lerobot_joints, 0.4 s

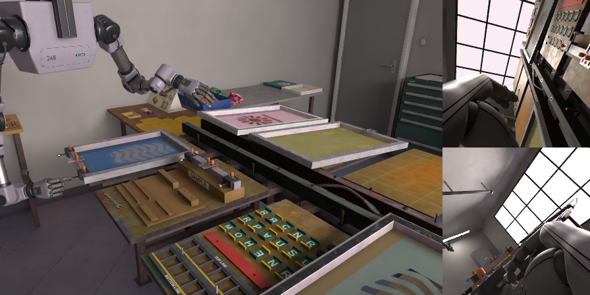R joints -27 6 42 152 -92 -94, 90 -89 12, 37 93 0, 88 -35 34, 6, tips 15 31 125, 22 61 126, 5 44 74, -11 40 66, -27 38 60. L joints -24 35 132 -11 -51 4, 427 413 282, 42 53 -74, -90 36 -26, 96, tips 15 12 123, 26 -105 124, 5 -106 125, -16 -106 122, -40 -102 103. Torso joints 707. Base. Camera 1378 -776 668, -54 76 -36, 81 58 0
{"right_j1.pos": -26.8, "right_j2.pos": 6.3, "right_j3.pos": 41.6, "right_j4.pos": 151.8, "right_j5.pos": -91.8, "right_j6.pos": -93.8, "right_grip.pos": 7, "right_thumb_x.pos": 14.8, "right_thumb_y.pos": 31.3, "right_thumb_z.pos": 124.8, "right_index_x.pos": 21.7, "right_index_y.pos": 61.4, "right_index_z.pos": 125.9, "right_middle_x.pos": 5.0, "right_middle_y.pos": 43.7, "right_middle_z.pos": 73.9, "right_ring_x.pos": -11.3, "right_ring_y.pos": 40.3, "right_ring_z.pos": 65.9, "right_little_x.pos": -27.0, "right_little_y.pos": 37.6, "right_little_z.pos": 59.5, "left_j1.pos": -23.9, "left_j2.pos": 35.0, "left_j3.pos": 132.1, "left_j4.pos": -10.6, "left_j5.pos": -51.4, "left_j6.pos": 3.7, "left_grip.pos": 100, "left_thumb_x.pos": 15.0, "left_thumb_y.pos": 12.0, "left_thumb_z.pos": 123.1, "left_index_x.pos": 25.9, "left_index_y.pos": -105.4, "left_index_z.pos": 124.4, "left_middle_x.pos": 5.0, "left_middle_y.pos": -106.2, "left_middle_z.pos": 125.3, "left_ring_x.pos": -16.1, "left_ring_y.pos": -106.3, "left_ring_z.pos": 121.7, "left_little_x.pos": -39.7, "left_little_y.pos": -102.0, "left_little_z.pos": 103.2, "t1.pos": 706.8, "forward.pos": 0.0, "left.pos": 0.0, "turn_left.pos": 0.0}

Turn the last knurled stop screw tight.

{"right_j1.pos": -31.9, "right_j2.pos": 6.4, "right_j3.pos": 50.7, "right_j4.pos": 152.2, "right_j5.pos": -82.5, "right_j6.pos": -84.6, "right_grip.pos": 0, "right_thumb_x.pos": 15.6, "right_thumb_y.pos": 41.8, "right_thumb_z.pos": 122.1, "right_index_x.pos": 21.1, "right_index_y.pos": 50.9, "right_index_z.pos": 122.5, "right_middle_x.pos": 5.0, "right_middle_y.pos": 43.6, "right_middle_z.pos": 73.2, "right_ring_x.pos": -11.5, "right_ring_y.pos": 40.2, "right_ring_z.pos": 65.2, "right_little_x.pos": -27.0, "right_little_y.pos": 37.6, "right_little_z.pos": 57.5, "left_j1.pos": -23.9, "left_j2.pos": 34.9, "left_j3.pos": 132.2, "left_j4.pos": -10.6, "left_j5.pos": -51.4, "left_j6.pos": 3.7, "left_grip.pos": 100, "left_thumb_x.pos": 15.0, "left_thumb_y.pos": 12.0, "left_thumb_z.pos": 123.1, "left_index_x.pos": 25.9, "left_index_y.pos": -105.4, "left_index_z.pos": 124.4, "left_middle_x.pos": 5.0, "left_middle_y.pos": -106.2, "left_middle_z.pos": 125.3, "left_ring_x.pos": -16.1, "left_ring_y.pos": -106.3, "left_ring_z.pos": 121.7, "left_little_x.pos": -39.7, "left_little_y.pos": -102.0, "left_little_z.pos": 103.2, "t1.pos": 706.9, "forward.pos": 0.0, "left.pos": 0.0, "turn_left.pos": 0.0}
